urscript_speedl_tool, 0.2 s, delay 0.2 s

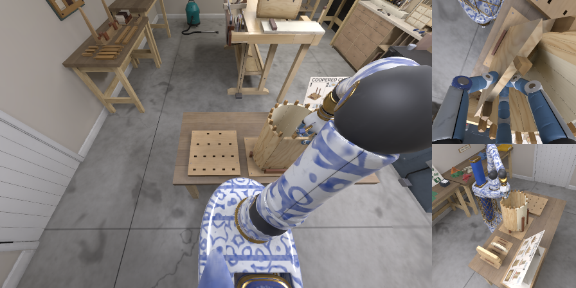R 377 519 354, -1 100 3, -2 -3 100, 5, tips 0 -18 146, 3 4 145, -7 4 144. Base. Head 0 58. Camera 861, 0 85 53, 100 0 0

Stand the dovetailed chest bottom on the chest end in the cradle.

speedl(in_tool([-0.002, 0.002, 0.011, 0.00, 0.00, 0.00]), a=5)
rq_move(255)
set_thumb([0.000, -0.117, 0.072])
set_index([0.124, 0.086, 0.125])
set_middle([-0.130, 0.075, 0.110])
set_base([0.000, 0.000, 0.00])
set_head([0.00, 0.00])
